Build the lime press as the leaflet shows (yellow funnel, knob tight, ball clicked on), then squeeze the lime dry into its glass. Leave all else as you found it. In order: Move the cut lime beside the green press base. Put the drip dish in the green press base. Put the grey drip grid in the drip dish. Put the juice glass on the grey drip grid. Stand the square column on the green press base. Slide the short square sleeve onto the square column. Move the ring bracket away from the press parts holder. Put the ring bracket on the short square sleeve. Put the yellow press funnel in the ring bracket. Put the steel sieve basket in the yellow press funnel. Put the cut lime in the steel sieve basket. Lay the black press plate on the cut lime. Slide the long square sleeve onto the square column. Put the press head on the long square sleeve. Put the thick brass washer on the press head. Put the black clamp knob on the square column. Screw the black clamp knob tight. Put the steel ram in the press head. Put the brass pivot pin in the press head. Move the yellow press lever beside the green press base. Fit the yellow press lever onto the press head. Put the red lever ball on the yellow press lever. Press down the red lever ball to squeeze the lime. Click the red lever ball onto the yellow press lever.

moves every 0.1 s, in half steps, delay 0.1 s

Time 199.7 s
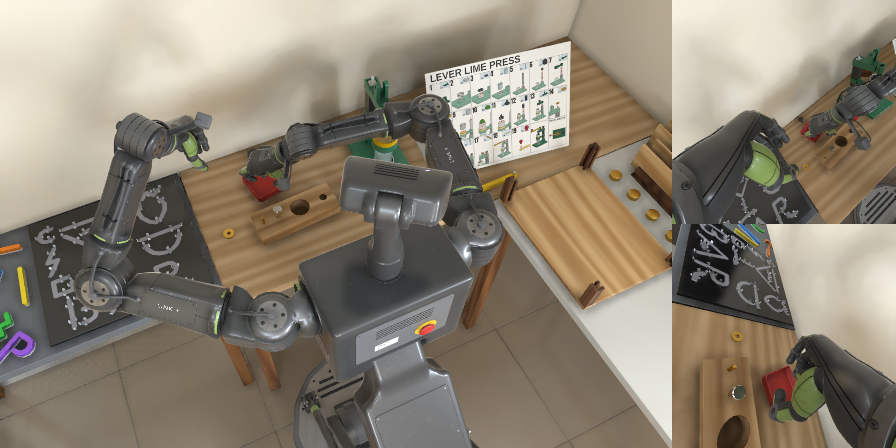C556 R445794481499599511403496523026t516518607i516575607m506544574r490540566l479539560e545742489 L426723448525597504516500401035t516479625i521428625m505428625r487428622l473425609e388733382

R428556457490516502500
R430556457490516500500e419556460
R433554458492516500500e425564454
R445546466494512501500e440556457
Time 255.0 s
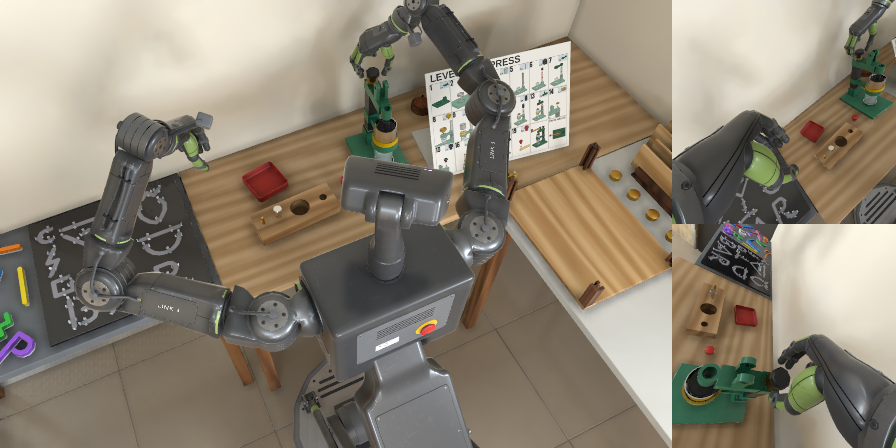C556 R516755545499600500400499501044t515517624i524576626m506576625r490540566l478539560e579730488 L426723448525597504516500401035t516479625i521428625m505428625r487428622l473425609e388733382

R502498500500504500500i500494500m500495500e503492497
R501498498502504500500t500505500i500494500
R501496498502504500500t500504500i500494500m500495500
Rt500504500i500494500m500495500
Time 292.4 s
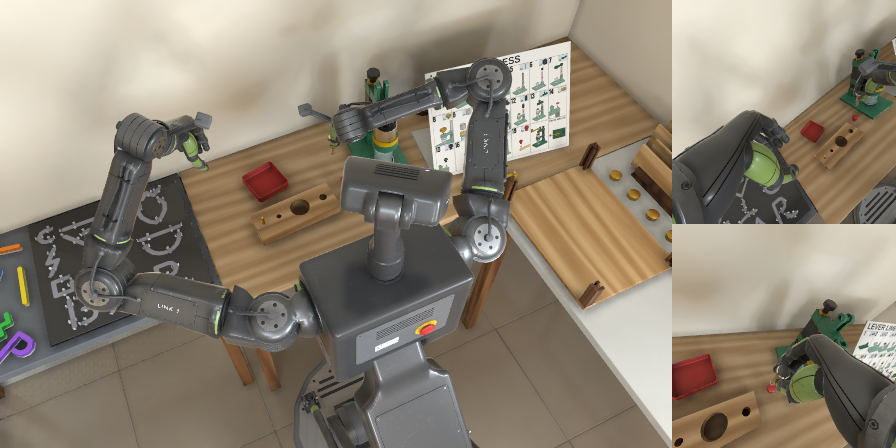C556 R493768499474596508528500596000t514540623i525558626m506549622r490543556l478542551e573708481 L426723448525597504516500401035t516479625i521428625m505428625r487428622l473425609e388733382

R575442548500530500500e554490483
R575442548500528500500e549492482
R575440548500528500500e543492482
R575442546502528500500t506517493e537494483
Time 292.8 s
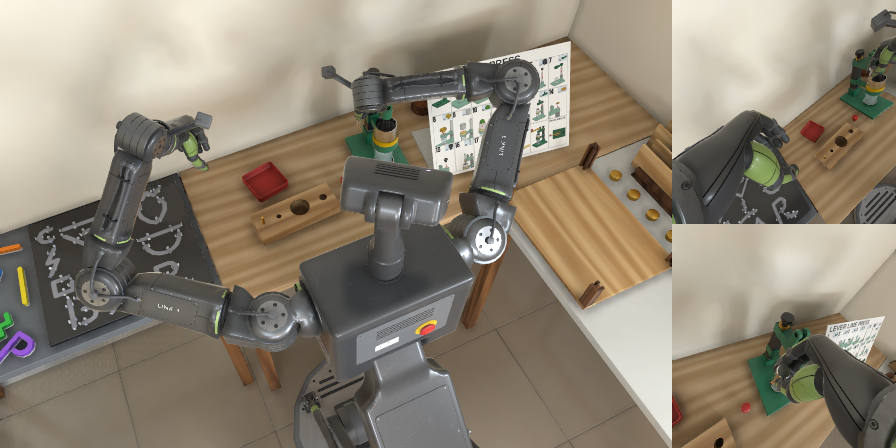C556 R510755510476596513549501587000t514540623i525558626m506549622r490543556l478542551e585706477 L426723448525597504516500401035t516479625i521428625m505428625r487428622l473425609e388733382

R572446545502528500500e531496484
R558466536500522500500e522500491
R534498521500514500500e512506499
R514514509e505506503
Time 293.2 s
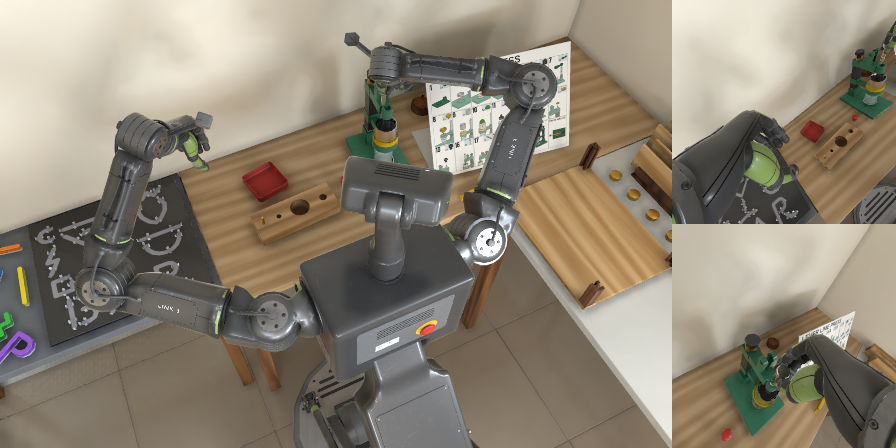C556 R524747519478596517564501577000t514540623i525558626m506549622r490543556l478542551e592705473 L426723448525597504516500401035t516479625i521428625m505428625r487428622l473425609e388733382

R505510503
hold
Rt506517494i495483493
hold
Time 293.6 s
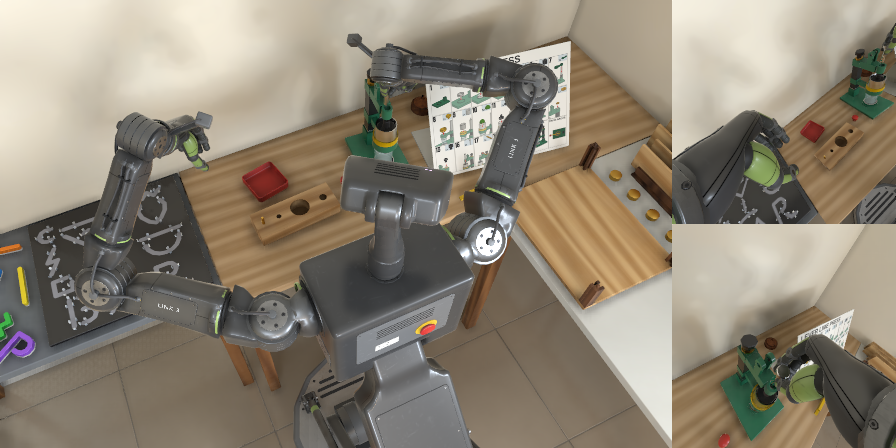C556 R525749521479596518565500576000t514540623i525558626m506548622r490543556l478542551e593706474 L426723448525597504516500401035t516479625i521428625m505428625r487428622l473425609e388733382

hold
Rt506518493i498483494m500499499
hold
Ri497482493
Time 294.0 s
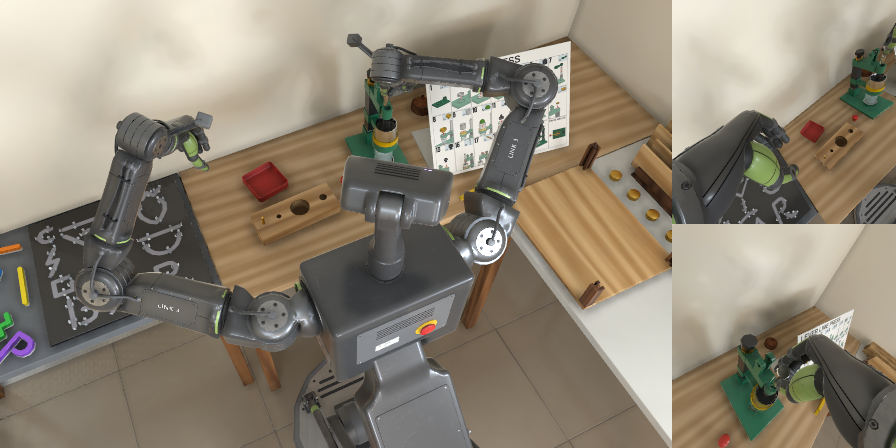C556 R524749520479596518565500576000t515539624i525558626m505548622r490543556l478542551e593706474 L426723448525597504516500401035t516479625i521428625m505428625r487428622l473425609e388733382

R501498496
hold
hold
hold
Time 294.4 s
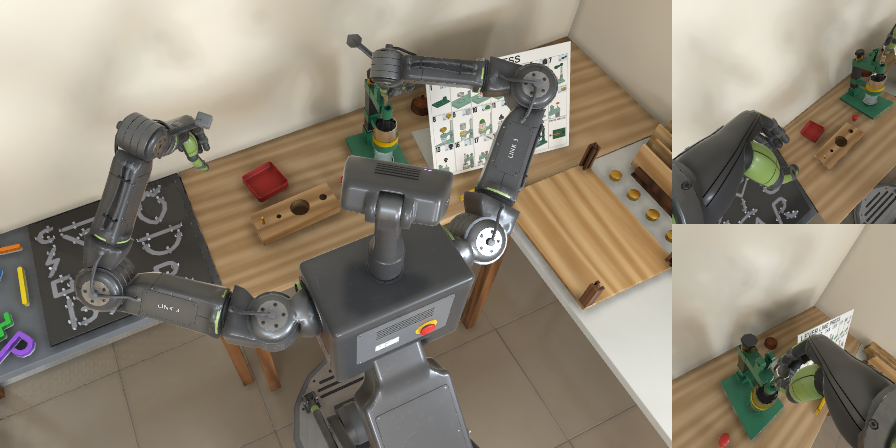C556 R524749520479596518565500576000t515539624i524558626m506548622r490543556l478542551e593706474 L426723448525597504516500401035t516479625i521428625m505428625r487428622l473425609e388733382

R506504499496500501500
R510512500495500503500
R508514500497500503500
R504514499
R501512498
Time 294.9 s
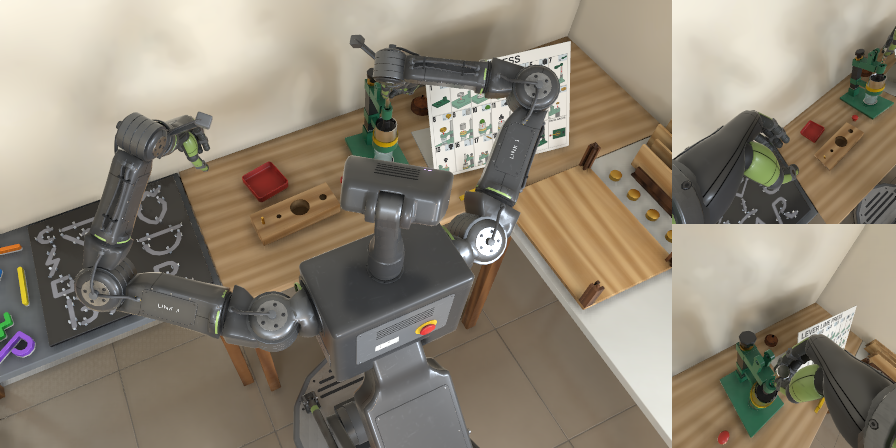C556 R526751520478596515565503576000t515539624i524558626m506548622r490543556l478542551e595708474 L426723448525597504516500401035t516479625i521428625m505428625r487428622l473425609e388733382

R501508498
hold
hold
hold
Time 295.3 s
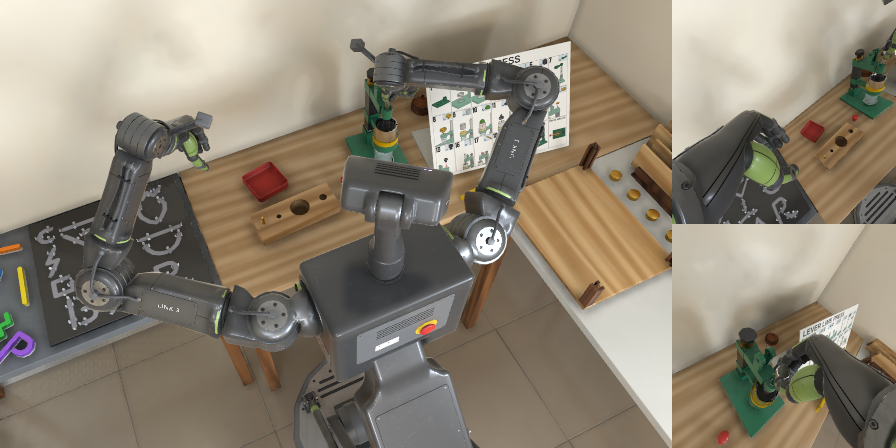C556 R526754520478596515565503576000t515539624i524558626m506548622r490543556l478542551e595708475 L426723448525597504516500401035t516479625i521428625m505428625r487428622l473425609e388733382

hold
hold
Rm500498498
hold
hold
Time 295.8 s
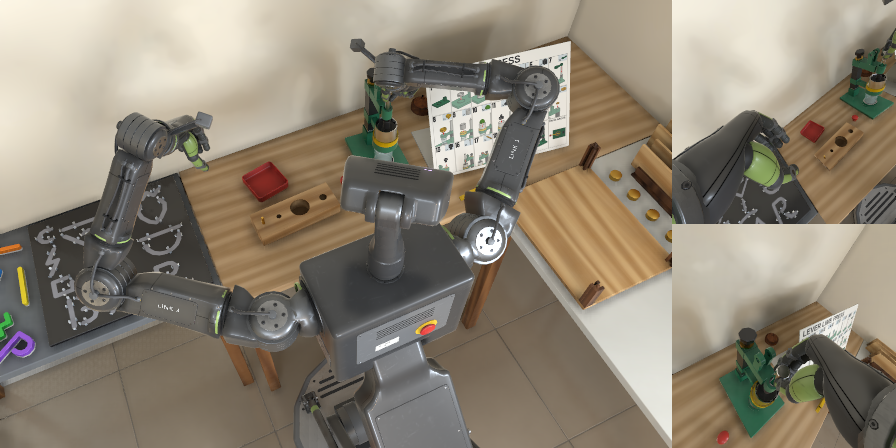C556 R526753520478596515565503576000t515539624i524558626m506548621r490543556l478542551e595708475 L426723448525597504516500401035t516479625i521428625m505428625r487428622l473425609e388733382

Rt505517494m500499500
hold
hold
R501508498
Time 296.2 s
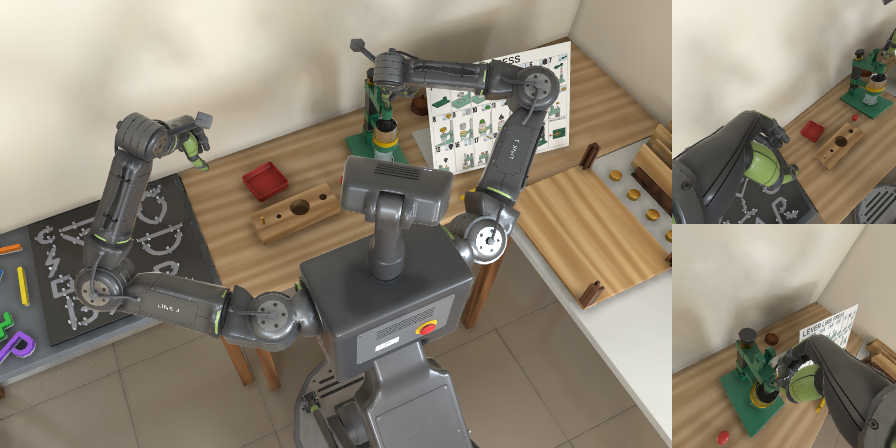C556 R526753520478596515565503576000t515539624i524558626m506548621r490543556l478542551e595708475 L426723448525597504516500401035t516479625i521428625m505428625r487428622l473425609e388733382

R501516498
R502520500
R502518500
R501518498
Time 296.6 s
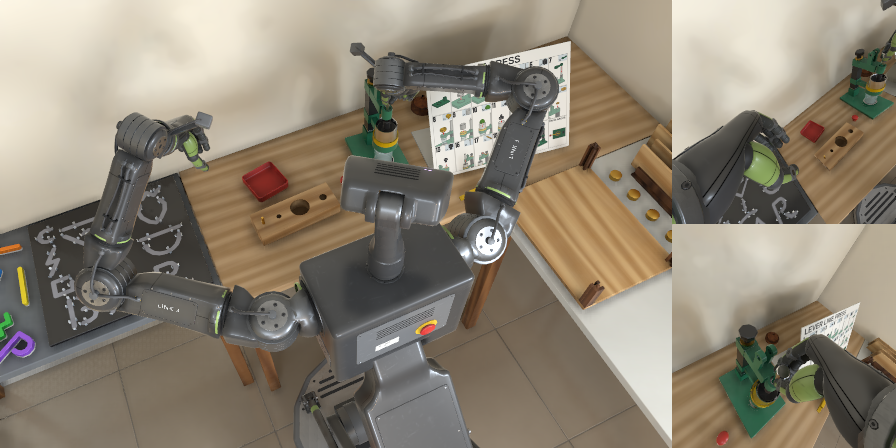C556 R526757520478596515565503576000t515539624i524558626m506547621r490543556l478542551e595710475 L426723448525597504516500401035t516479625i521428625m505428625r487428622l473425609e388733382

R501516498
R501512498
R502510500
Rm500498499
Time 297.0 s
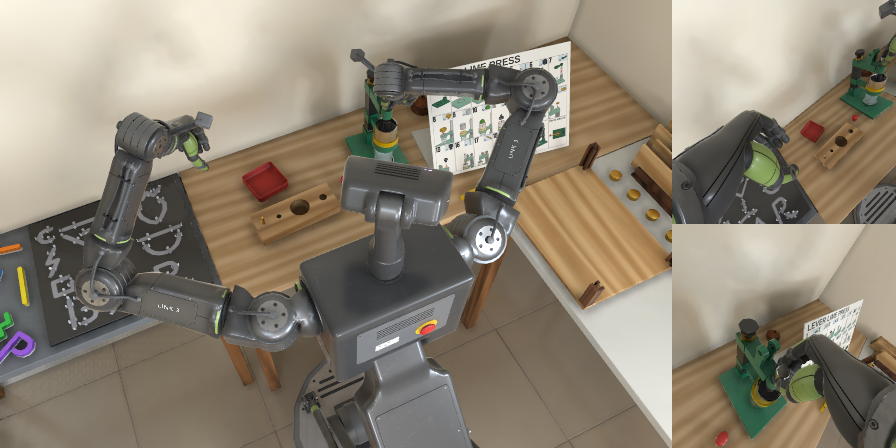C556 R526761520478596515565503576000t515539624i524558626m506547621r490543556l478542551e595711476 L426723448525597504516500401035t516479625i521428625m505428625r487428622l473425609e388733382

R500500498
hold
hold
hold
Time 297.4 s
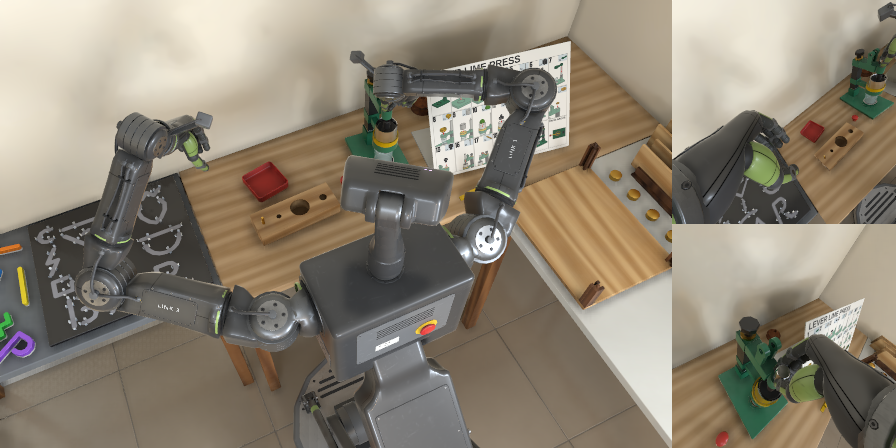C556 R525762520478596515565503576000t515539624i524558626m506547621r490543556l478542551e595712476 L426723448525597504516500401035t516479625i521428625m505428625r487428622l473425609e388733382

hold
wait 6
Rm500497498
hold
hold
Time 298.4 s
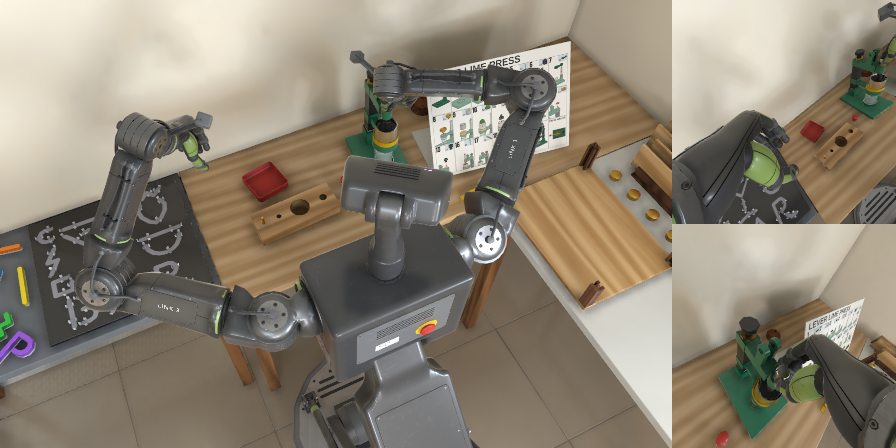C556 R525762520478596515565503576000t515539624i524558626m506547621r490543556l478542551e595712476 L426723448525597504516500401035t516479625i521428625m505428625r487428622l473425609e388733382

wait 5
Rt504517494
Lt499501500i500498501
Lt499508501i499490502m500509494r500505498l500502500
Lt499520501i497478501m500524477r501519487l502514496
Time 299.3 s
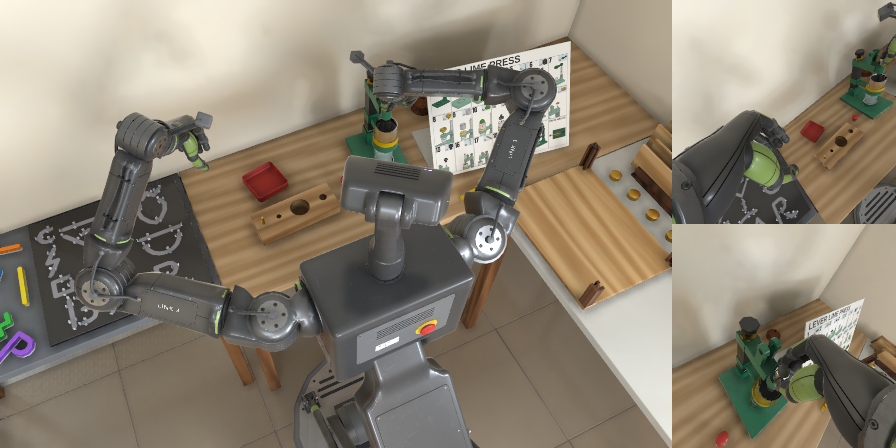C556 R525762520478596515565503576000t516538624i524558626m506547621r490543556l478542551e595712476 L426723448525597504516500401036t515479625i521428625m505428625r487428622l473425609e388733382

Lt500528499i495472498m501525462r502530467l505529483
Lt500525497i495477496m503516462r503526453l506533461
Lm502506473r501510462l504520460
Lm500501488r501502479l501507473
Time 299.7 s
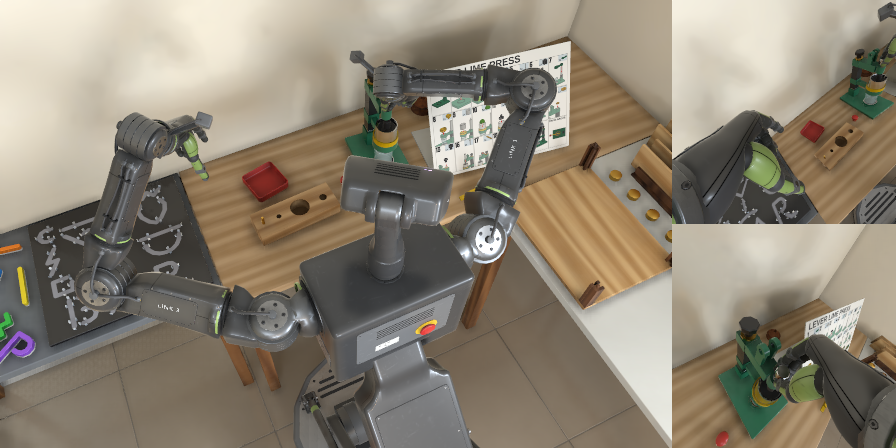C556 R525762520478596515565503576000t516538624i524558626m506547621r490543556l478542551e595712476 L426723448525597504516500401063t515505625i516399625m506455588r489459589l478455590e388733382

Li500499500m500501494
Lr500500498l501500498
Rt503513495i497486494 L502502500t500492502i500508502r500500498l500499496
Rt501505498i499494498m500499499 L510526506499496502500t501482502i500518502
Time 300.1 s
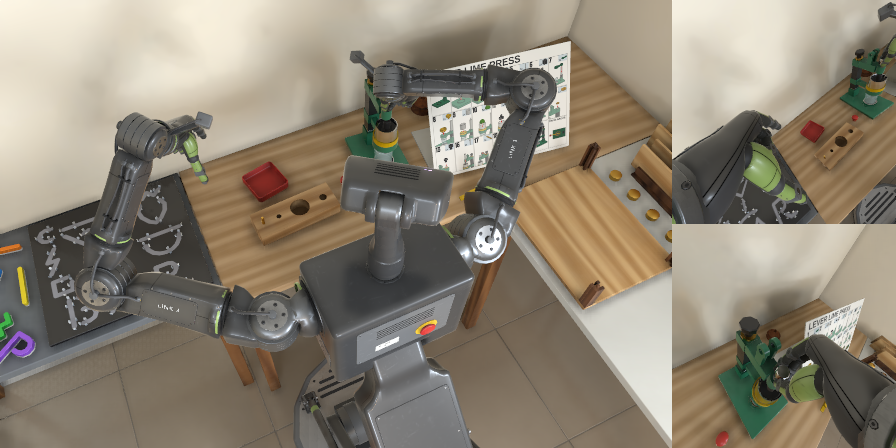C556 R525762520478596515565503576000t516538624i524558626m506547621r490543556l478542551e595712476 L426723448525597504516500401071t515512623i515394624m506457575r490460568l479462563e388733382

R503496497t500499500i500501500m500501500 L516556515497492507500r500500499
Rt500497500i499503500m500503500 L522578522497490507500t500489500i500512500
Rt500496500i500505500m500506501 L524590523497488507500t500491500i500511500
Rt500486500i500512499m501520503r500500503l500500502 L524596525496488509500t500489500i500511500
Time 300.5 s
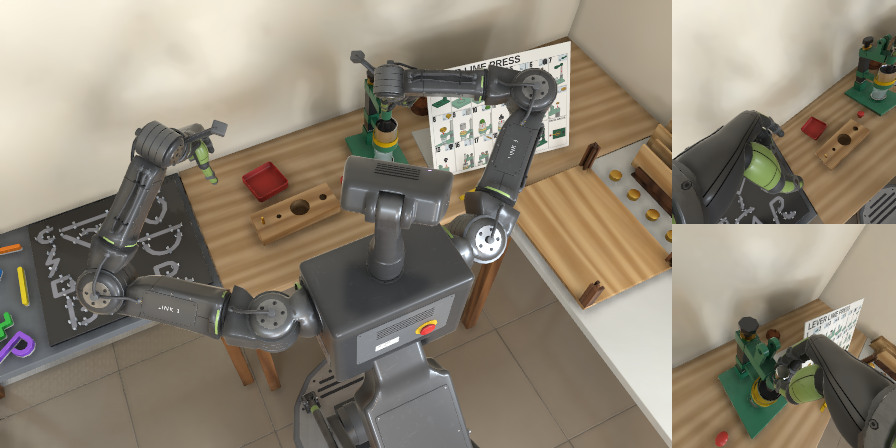C556 R526761520478596515565503576003t515536624i525560626m506547620r490543556l478542551e595712476 L429734451522598504521499402044t515494625i515412626m506457575r490460566l478461560e387737381

R501494498t500485500i500512499m501520504r500499504l501498505 L526596525496488509500t500489500i500512500
R507470494t500491500i499506499m500514503r500496505l501497506 L527594527498488509500t500491500i500505500
R514446489t500499500i499500500r500498505l501499503e510478481 L524594525498488509500t500502500e503526522
R518440473500490500500t500502500r500500504l500500502 L526594525496488509500t500496499i500508499m500500499r500500499l501500499e507524529
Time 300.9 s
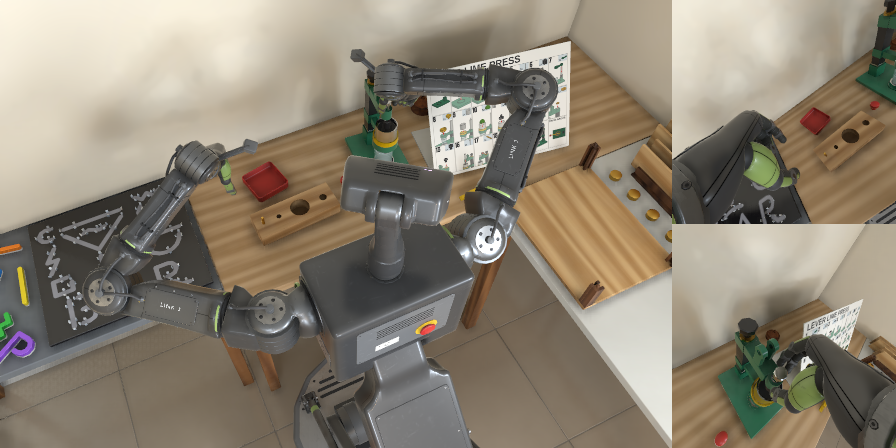C556 R526759520478596515565503576032t515522624i524572625m507568624r490541560l478540555e596711476 L434756457515599503530498405026t515482625i515425626m506457574r490460566l478461560e387744384

R518448457500478498500r500501503l500500502 L526594525496488509500t500498500i500503500m500499500r500499500l501500500
R516462447502470500500r500500502 L527594527498488509500t501491499i501508499m500500499r500500499l500500499
R514472445502468500500m500501500r500500502 L525594527498488509500t500498500i500498500m500500501r500500501l500500501
R514476445500466498500l501500501 L524592525498488509500
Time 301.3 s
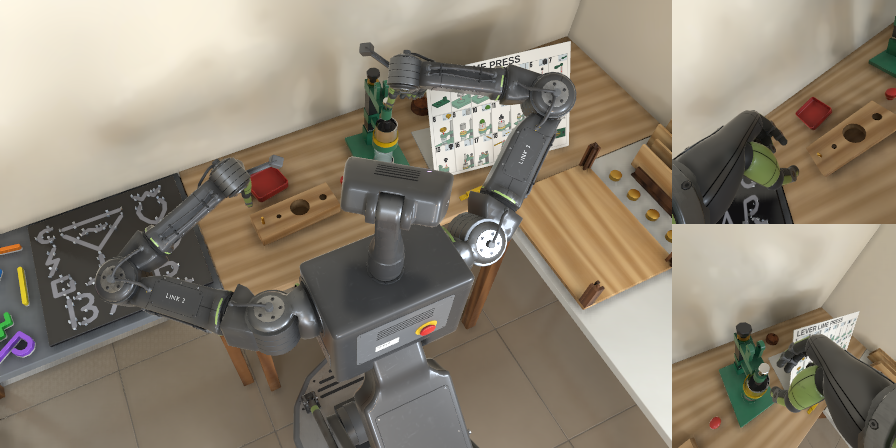C556 R530748512476596513553502585030t515524624i524570625m506568625r490541564l478540558e603709470 L439777463508600501539498408021t515479624i515430625m506457574r490460566l479461559e389751392

R512476446500466498500r500500501 L522586524498488509500
R511476444502466500500 L516566517497492507500
R513476443502466500500l500499501e539512474 L511542510499494504500l500500499
R513474441501466498500 L505520503
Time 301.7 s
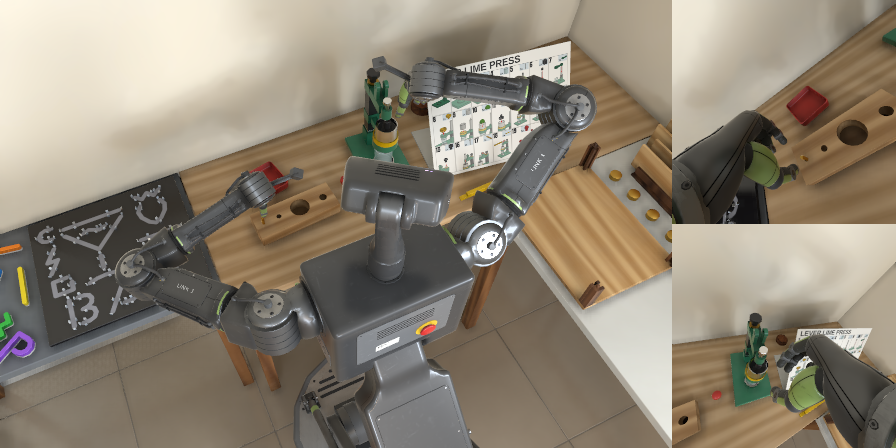C556 R532743500474596507530501595030t515524624i524570625m507569625r490541566l479540559e612713465 L444796468502600499546498411021t515478624i515428625m506457575r490460567l479461560e394760400

R511474444501468498500
R510478448500470500500 L500498498
R509478451500470500500
R507482461500476498500
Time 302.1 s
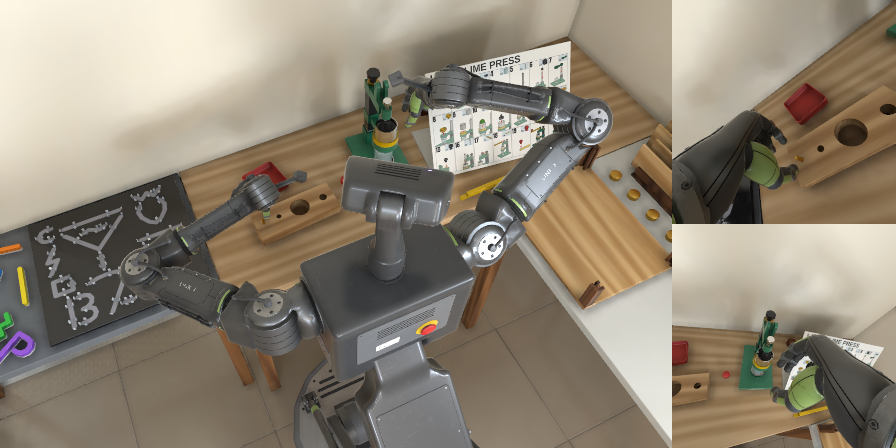C556 R535738488474597501506500600030t515524624i524570625m507569625r490541566l478539560e620716460 L444799469501600499547499412021t515479624i515428625m506457575r490460567l478461559e395761401

R506488474500484498500
R503494487
hold
hold
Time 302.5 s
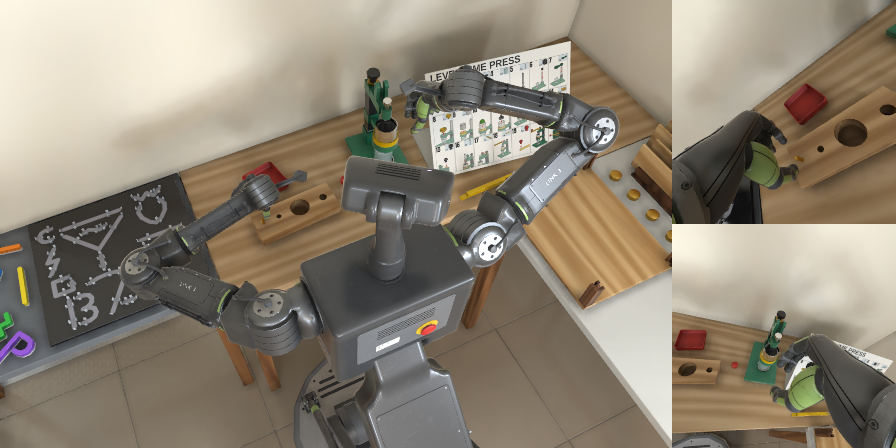C556 R537735482475597498493500600030t515524624i524570625m507569625r490541566l478539560e622718458 L444799469501600499547499412021t515479624i515428625m506457575r490460567l478461559e395761401

hold
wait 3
R497498497 L496500499
hold
L497498497
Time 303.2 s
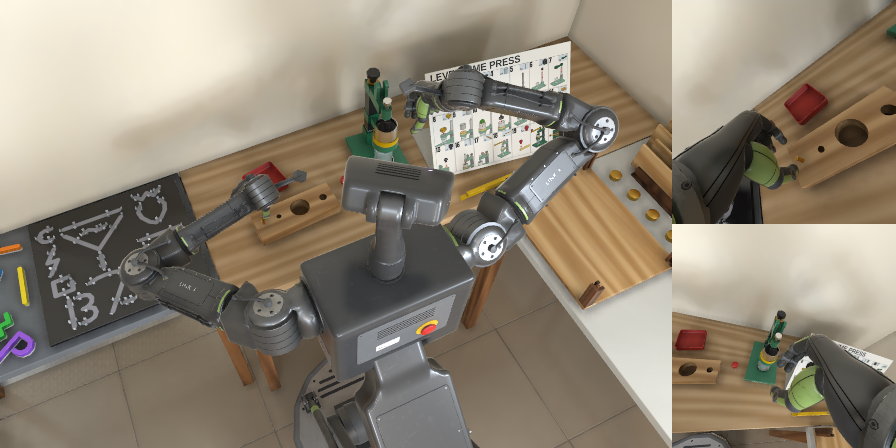C556 R536735482475597498493500600030t515524624i524570625m507569625r490541566l478539560e622717458 L444799469501600499547499412021t515479624i515428625m506457575r490460567l478461559e395761401

hold
hold
L497516497t500495500i500504500
L495534497
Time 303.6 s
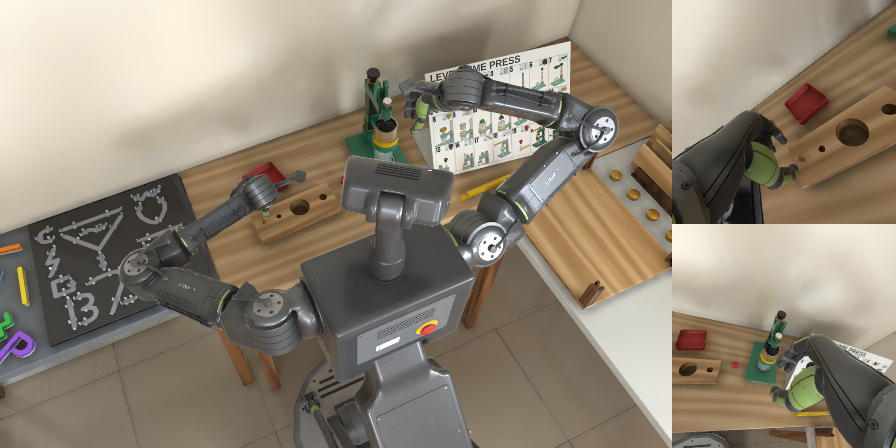C556 R536735482475597498493500600030t515524624i524570625m507569625r490541566l478539560e622717458 L444799469501600499547499412021t515479624i515428625m506457575r490460567l478461559e395761401

L497538497i500504500
L499534496t500497500i500504500
L500528498t500497499m500500499r500500499
L500520498t500488497i501511497m500500497r500500497l501500498
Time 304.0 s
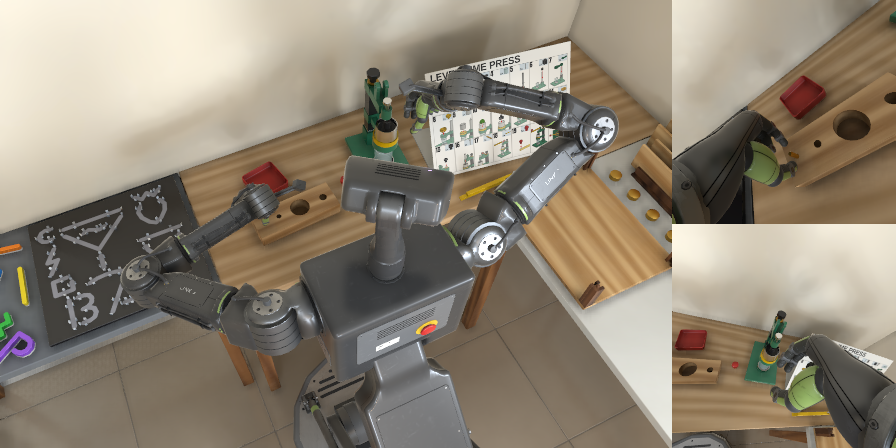C556 R536735482475597498493500600030t515524624i524570625m507569625r490541566l478539560e622717458 L443808468501600499547499412013t516473624i516433625m506457575r490460567l478461559e395765399

L500510498t500496499i500504499m500500499r500500499l501500500
Lt501488497i502512497m500500498r500499498l500499499
Lt500501501i500500501m500500501r500500501l500500501
L500498498t501491497i501509497m500499499r500500498l500500499
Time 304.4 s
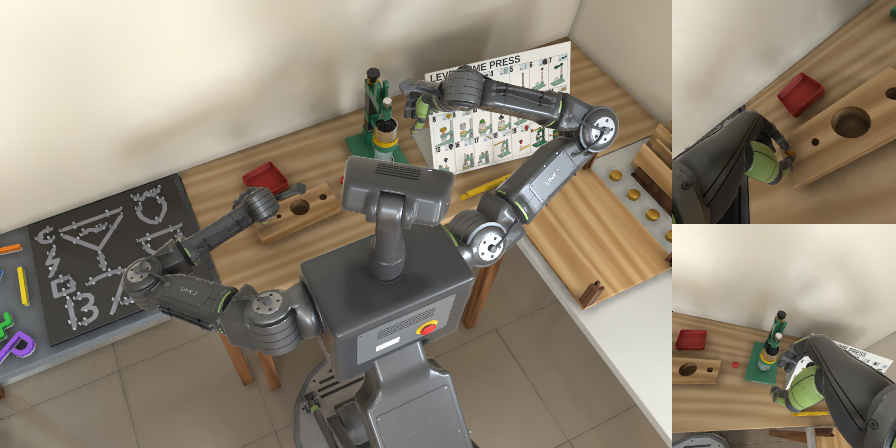C556 R536735482475597498493500600030t515524624i524570625m507569625r490541566l478539560e622717458 L443810468501600499547499412000t516463622i517442623m506457572r490460564l479461558e395767398

Lt499510502i498491502m500499502r500500502l500500501
Lt499509502l500500501
Lt499511503i498490503m500500502r500500502
Lt499503501i499497501
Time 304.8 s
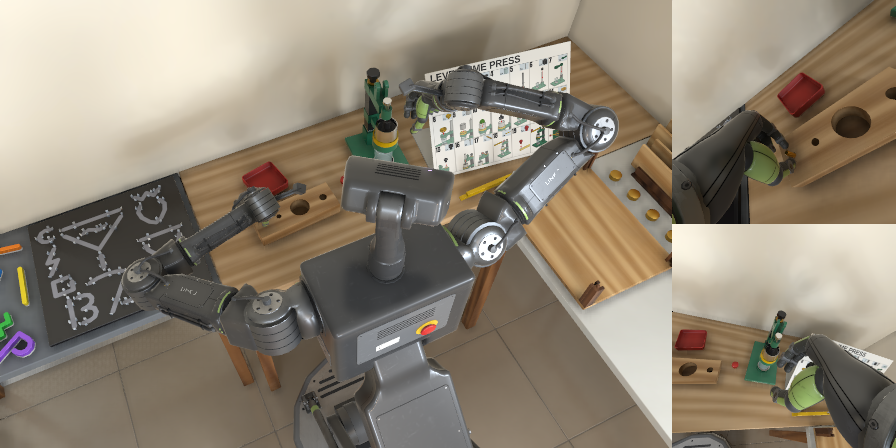C556 R536735482475597498493500600030t515524624i524570625m507569625r490541566l478539560e622717458 L443810468501600499547499412010t515471624i515435625m506456574r490460566l478461559e395767398

Lt500494500i500505500
L500498500502502500500t500492500i501508500
hold
Lt500495500i501507500
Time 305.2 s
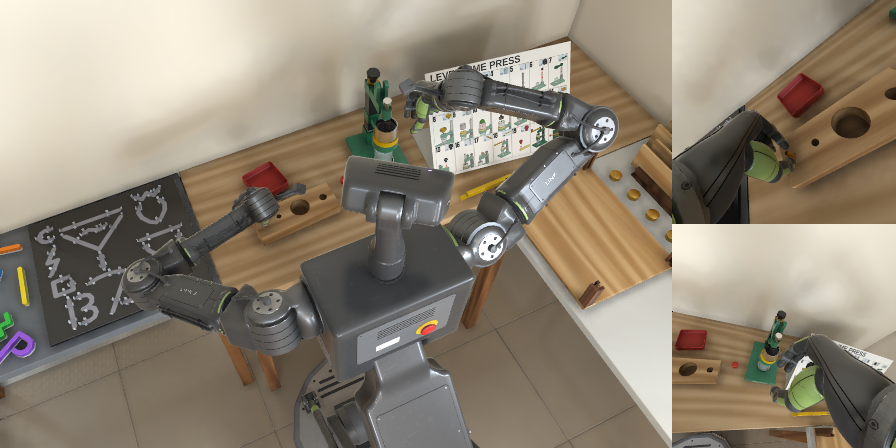C556 R536735482475597498493500600030t515524624i524570625m507569625r490541566l478539560e622717458 L443810469501600500546499411004t515467625i515439626m506456574r490460566l478461560e395767398

Lt500495500i501507500
Lt500495500i501507500
Lt500499499
Lt501492497i501509496m500500499r500500499l500500499
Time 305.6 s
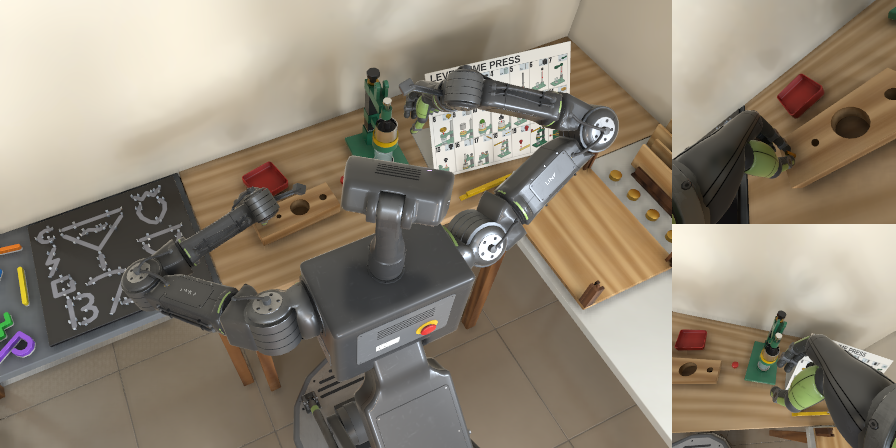C556 R536735482475597498493500600030t515524624i524570625m507569625r490541566l478539560e622717458 L443810469501600500546499411000t515464625i516444627m506456574r490460566l478461560e395767398

Lt502485494i502514494m500500497r500500497l501500497
Lt502480492i503516492
Li503515493m500500497r500500497
L501498498m500500497r500500497l501500498
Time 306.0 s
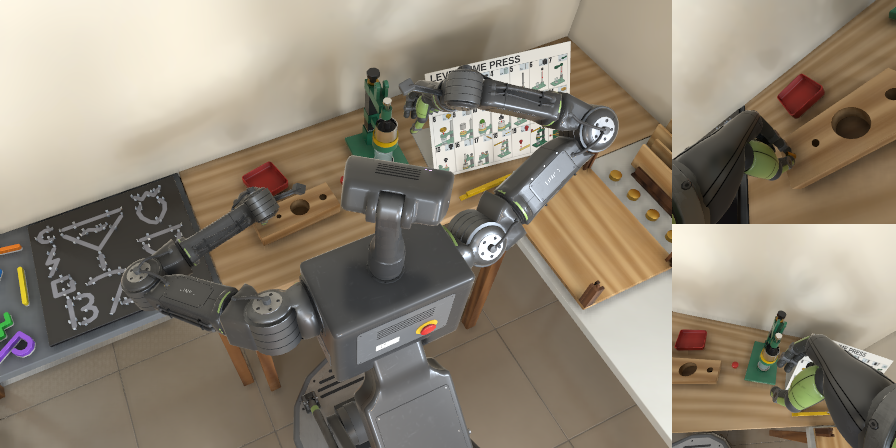C556 R536735482475597498493500600030t515524624i524570625m507569625r490541566l478539560e622717458 L443810469501600500546499411000t515463624i516446626m506456572r490460564l479461557e395767398

Lt502486495i502514494m500500497r500500497l501500498
Lt503492498i501510496m500500497r500500497l500500498
Lt503494499i500508497m500500497r500500497l500500498
L500482498t503493498m500500497l500500498
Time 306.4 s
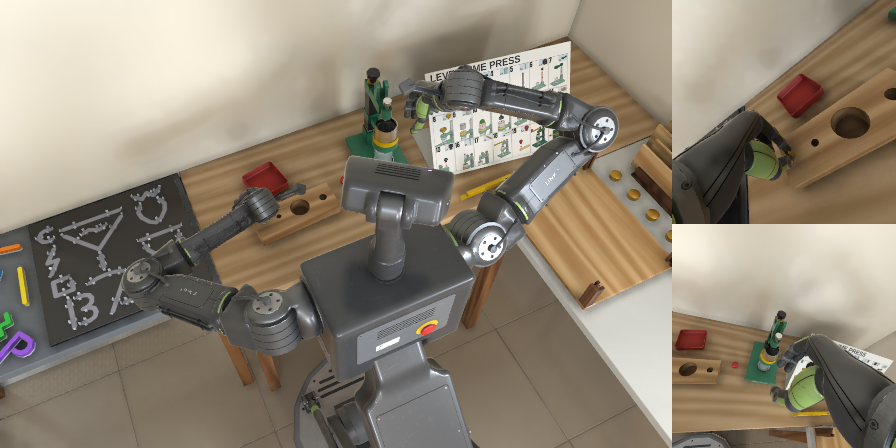C556 R536735482475597498493500600030t515524624i524570625m507569625r490541566l478539560e622717458 L443810469501600500546499411000t514463624i517445626m506456568r490460560l479461555e395767398

L500456498m500500497r500499498l500499498e498474509
L504438501500500498500m500500497e495464512
L510432508500498492500
L519436518502498483500m500499499r499499499l500499499
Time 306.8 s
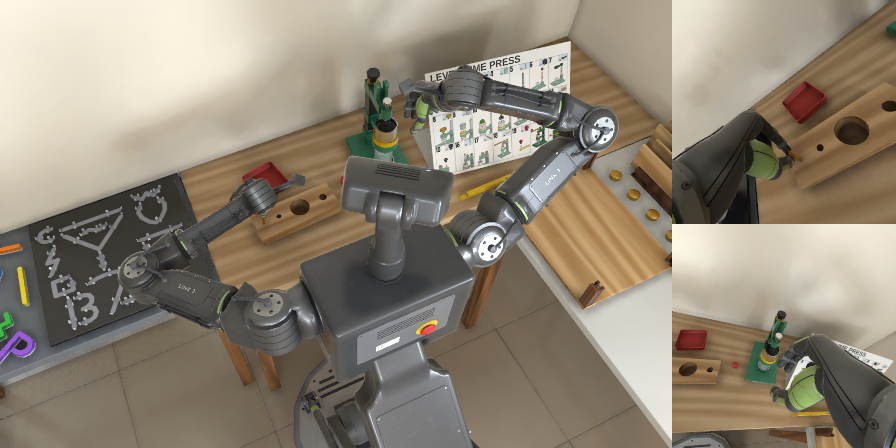C556 R536735482475597498493500600030t515524624i524570625m507569625r490541566l478539560e622717458 L444800469502600500546499411000t515463624i516445626m507456564r491459558l479460552e394762399

L528448530504496472500
L535458537506494466500
L538460540506492464500r500498499
L536462541506492464500
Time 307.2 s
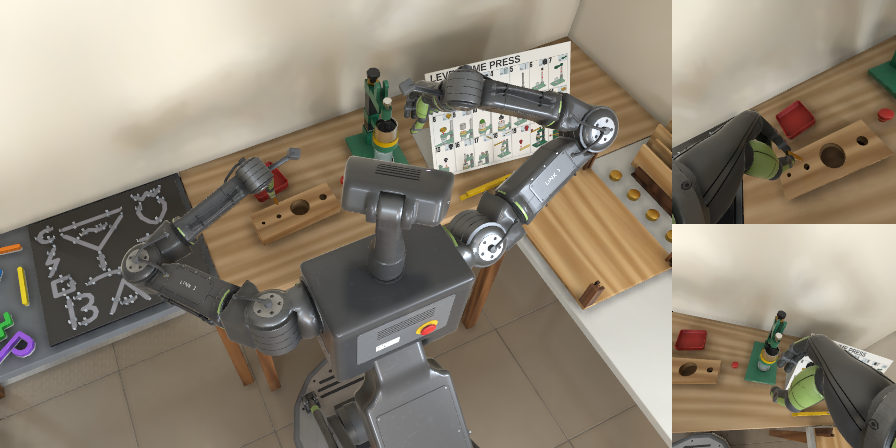C556 R536735482475597498493500600030t515524624i524570625m507569625r490541566l478539560e622717458 L451789477524597504549491413000t515463624i516445626m507455564r490459557l478459552e396760404

L536462541506494466500
L538462538506494466500
L538460538506494464500
L538460538508494463500t501490497i501509497
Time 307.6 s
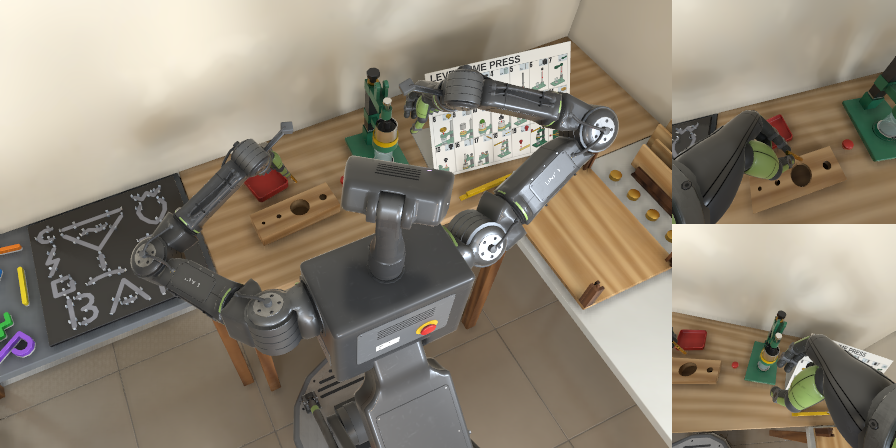C556 R536735482475597498493500600030t515524624i524570625m507569625r490541566l478539560e622717458 L461781486548587509550481415000t515463624i516445626m507455564r490457557l478459551e399762409

L538462538508492463500t501492498i501508498e517508521
L538464538506492466500t502490497i502510497m500500499l500499500
L538462538506494466500t501493498i501509497
L538464538506494464500t502492497
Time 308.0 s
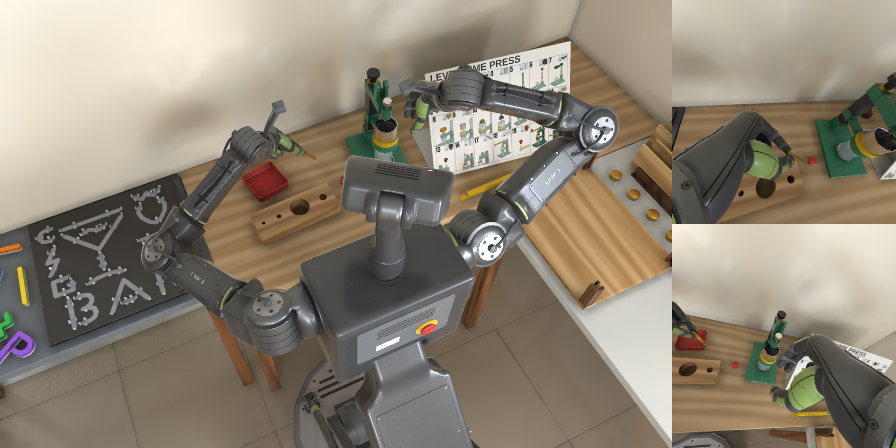C556 R536735482475597498493500600030t515524624i524570625m507569625r490541566l478539560e622717458 L470772496569571516548472417000t515463624i516445626m507455563r490457556l478458551e403764414

L538462538506492464500t501492498
L538464538506492464500t502490497i502510496
L538464540508494465500t501492498i501508497
L540464540508494465500t502490497i502509497
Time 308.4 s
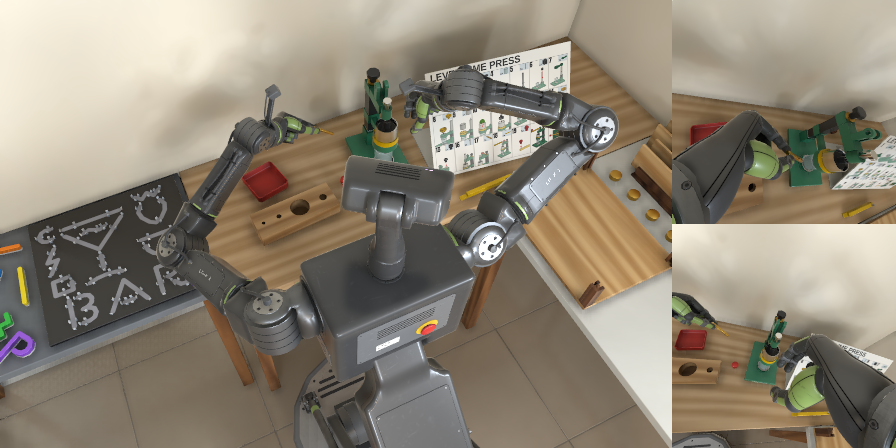C556 R536735482475597498493500600030t515524624i524570625m507569625r490541566l478539560e622717458 L480764506585548522543463418000t515463624i516446626m507455563r490457556l478458551e409768419

L540466538506492464500t501492497i501508497
L540472538506492464500t501490497i501510497
L540482538506492464500t501493498i501509497
L540490538506494466500t502491497i502510496
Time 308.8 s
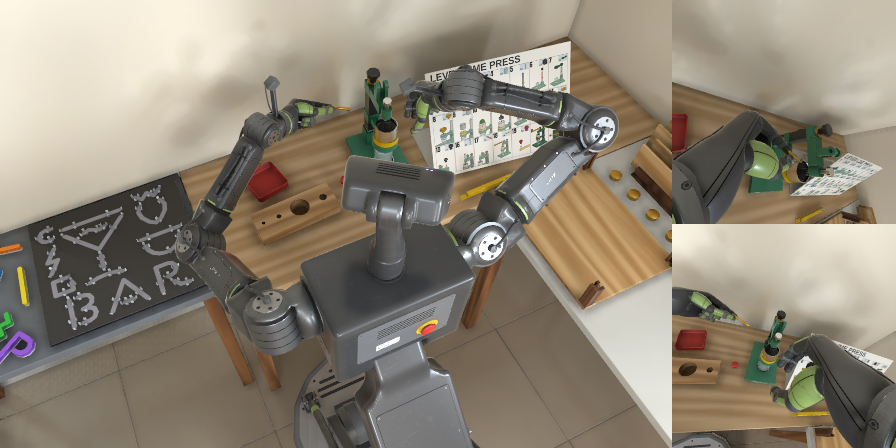C556 R536735482475597498493500600030t515524624i524570625m507569625r490541566l478539560e622717458 L489757515593523529536456418000t515463624i516445626m507455563r490457556l478458551e417773425

L542498537507494468500t502489496i502512495e543530517
L543500533504494474500t502487496i502513495
L538500522503496485500t502485495i503515494r500500499
L527498510t501487496i502513495
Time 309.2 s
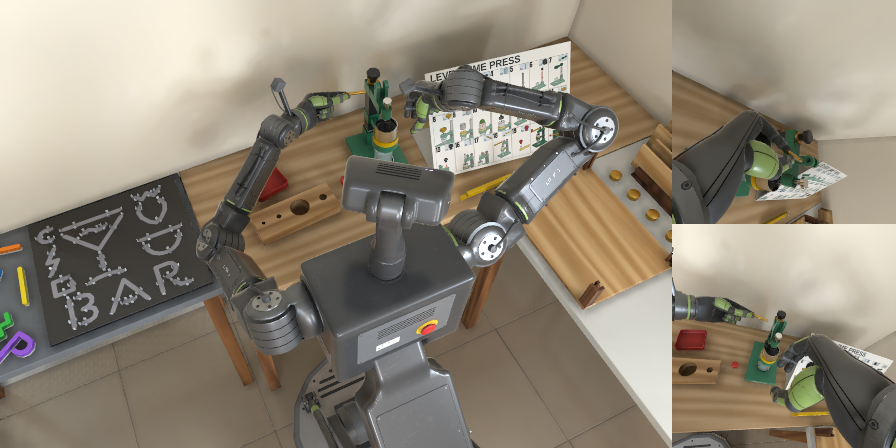C556 R536735482475597498493500600030t515524624i524570625m507569625r490541566l478539560e622717458 L499756524594502533530451418000t515462624i516445626m507455563r490457556l478458551e427779429

Lt501493498i501508497l500500499
hold
hold
Lr500500501l501500501
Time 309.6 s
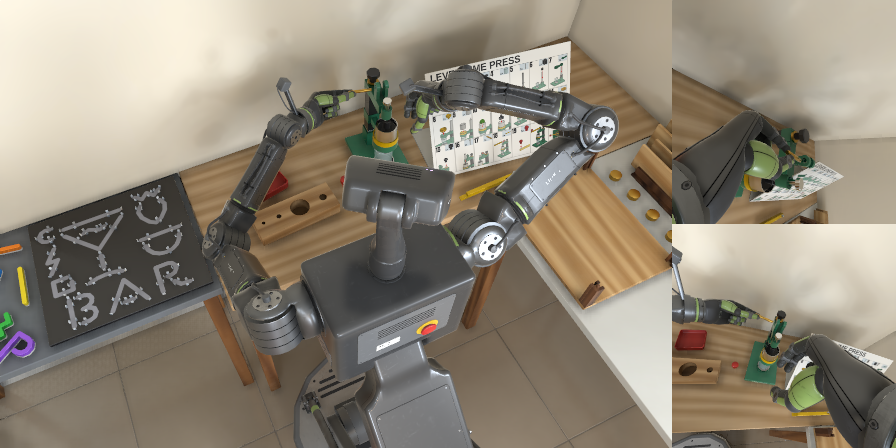C556 R536735482475597498493500600030t515524624i524570625m507569625r490541566l478539560e622717458 L502756525594501533529451418000t515463624i516445626m507455563r490457556l478458551e430780430

hold
hold
L501498498501498496500
L503500497504494491500
L505500497504494489500
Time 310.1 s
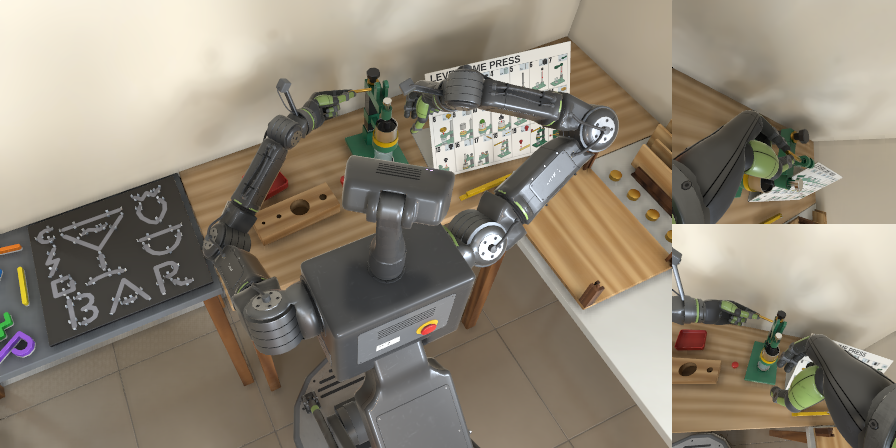C556 R536735482475597498493500600030t515524624i524570625m507569625r490541566l478539560e622717458 L502756525594499535529451418000t515463624i516445626m507455563r490457557l478458552e430780430

L505500497504494491500
L503500497504494491500
L503500497502496491500
L501500498501498496500
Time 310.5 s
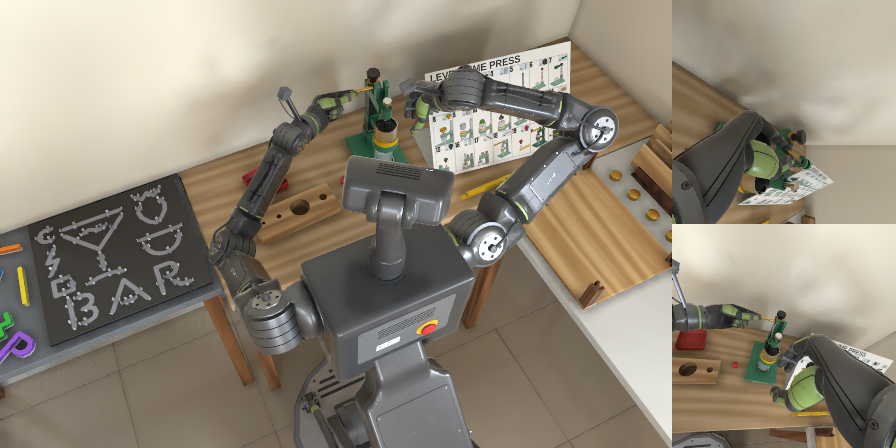C556 R536735482475597498493500600030t515524624i524570625m507569625r490541566l478539560e622717458 L503756525592491538530451418000t515463624i516445626m507455563r490457557l478458552e432785428

hold
L499498496
hold
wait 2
L504498499
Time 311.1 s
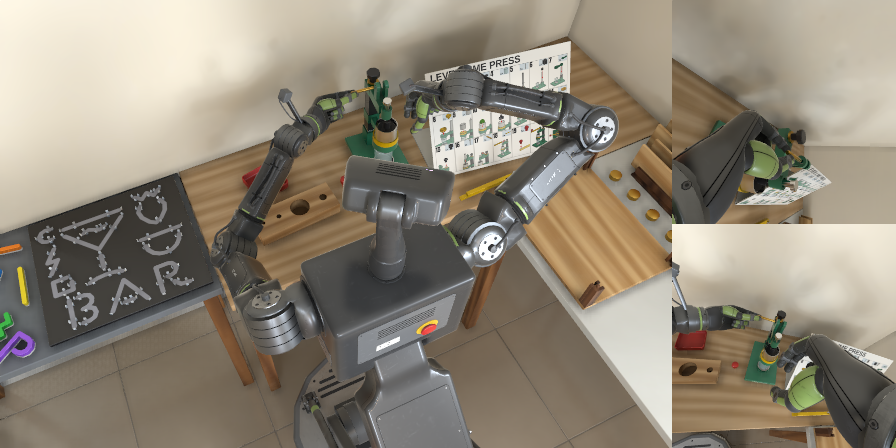C556 R536735482475597498493500600030t515524624i524570625m507569625r490541566l478539560e622717458 L503756525592490539529451418000t515463624i516445626m507455563r490457557l478458552e433786428

L511498502
L513496501
L510496500
L508498500
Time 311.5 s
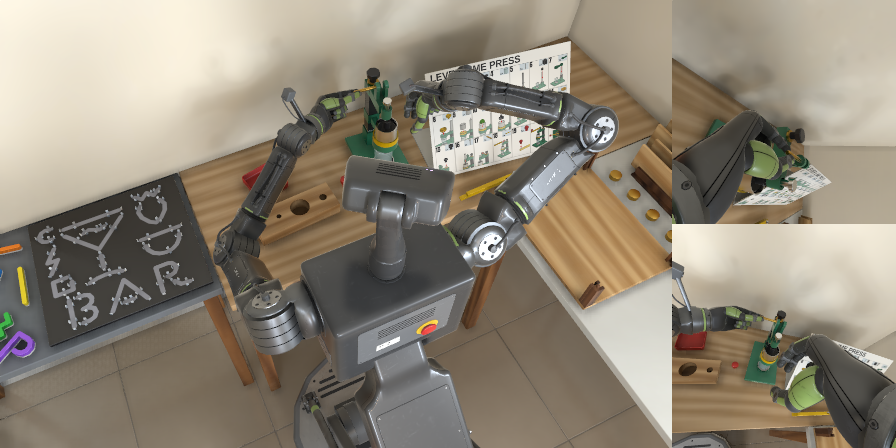C556 R536735482475597498493500600030t515524624i524570625m507569625r490541566l478539560e622717458 L506756526592490539529451418000t515463624i516445626m507455563r490457557l478458552e434786429

L506498501
hold
hold
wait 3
L508498500
